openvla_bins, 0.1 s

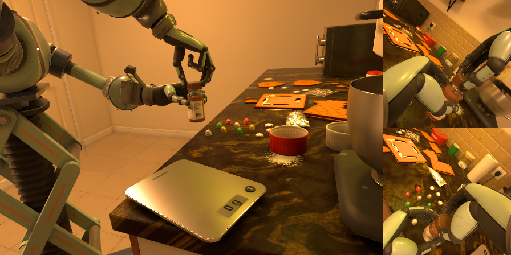R 6 -121 672, 9 94 33, 99 -10 4, 30, tips 14 23 124, 24 67 126, 5 69 126, -10 43 55. L 9 -75 690, 60 40 -70, -80 33 -50, 35, tips 16 -19 125, 20 -70 125, 4 -69 125, -12 -64 121. Camera 281, -9 -94 -33

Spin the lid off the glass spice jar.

128 128 128 126 103 118 39 128 128 128 128 128 128 128 128 128 128 128 128 128 128 128 128 128 128 54 128 128 128 128 128 128 128 128 128 128 128 128
